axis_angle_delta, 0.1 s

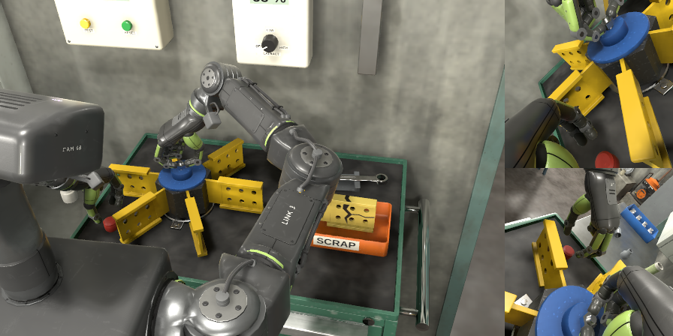R 531 6 1064, 0 -1 -100, -23 97 -1, 5, tips 18 33 105, 18 61 107, 7 44 72, -10 40 64, -21 39 57. L 434 149 1018, 1 0 -100, -97 23 -1, 43, tips 15 -18 125, 24 -76 125, 6 -76 125, -10 -40 66, -21 -39 59. Base. Camera -324 -349 1762, 77 18 -62, 18 -98 -6

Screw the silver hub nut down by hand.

right position: 0.0 -0.2 0.2; rotation: 0.03 0.00 -1.00 25.5; gripper: 0.0; thumb: 0.1 0.9 -0.4; index: 0.2 -1.1 -0.5; middle: 0.0 0.0 -0.3; ring: 0.0 0.0 -0.3; little: 0.1 0.0 -0.2
left position: 0.0 -0.1 0.0; rotation: 0.98 -0.11 0.16 0.1; gripper: 4.3; thumb: 0.0 0.1 0.0; index: 0.0 -0.1 0.0; middle: 0.0 0.0 0.0; ring: 0.0 0.0 0.0; little: 0.1 0.0 0.0
base: 0.0 0.0 0.0
